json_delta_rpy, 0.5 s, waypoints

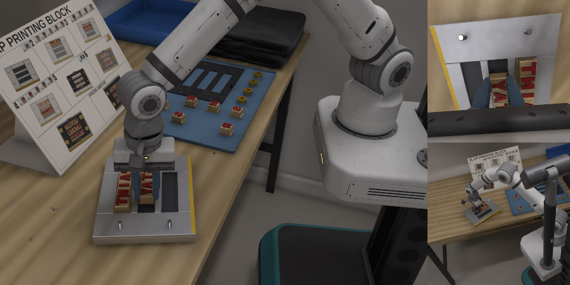R 554 336 44, 0 0 -100, 99 16 0, 25. Camera 397 988 655, 4 -81 -59, -100 -8 5

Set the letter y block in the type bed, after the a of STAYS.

{"arm": {"position": {"x": 0.8, "y": -0.8, "z": -4.4}, "grip": 0.17}}
